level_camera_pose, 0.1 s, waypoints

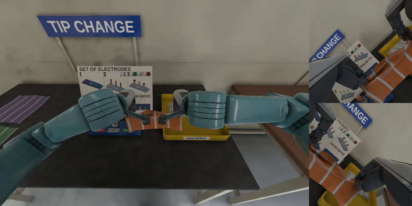R 88 324 305, 0 97 25, 0 -25 97, 0, tips 15 39 124, 21 51 125, 4 49 124. L -89 324 304, 0 97 25, 0 25 -97, 0, tips 16 -36 124, 21 -48 125, 4 -50 124. Base. Head 0 43. Camera 536, 0 68 73, 100 0 0
R522581326500597525500475597000t500500500i500500500m500500500 L478581326500597525500525403000t500500500i500500500m500500500 B500500500 E500500

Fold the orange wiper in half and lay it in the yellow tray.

R522581326500597524500476597000t501512496i499490496m500499499 L478581326500597524500524403000t501487496i499510495m500502499 B499451500 E501500
